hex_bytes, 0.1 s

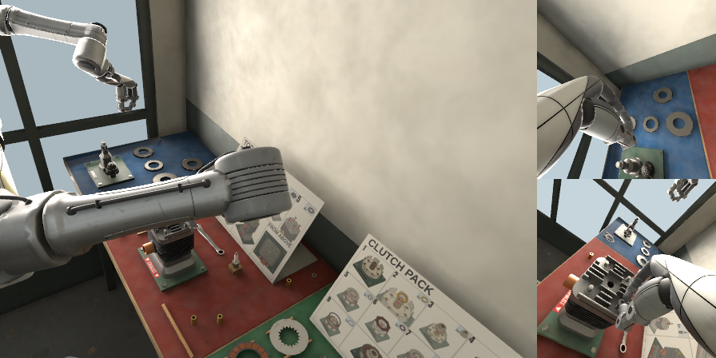R -153 722 782, -2 100 2, -56 -3 83, 0, tips 18 39 123, 19 62 124, 7 47 72, -11 45 65. L -417 588 1164, 0 100 0, -40 0 -91, 0, tips 19 -44 122, 19 -57 124, 7 -47 74, -11 -45 65. Base. Camera 1757, 6 58 82, 99 -11 0

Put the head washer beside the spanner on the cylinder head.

80080081F800800800FF4800800800800800800800800800800800800800800800800800800FFF800800800800800800800800800800800800800800800
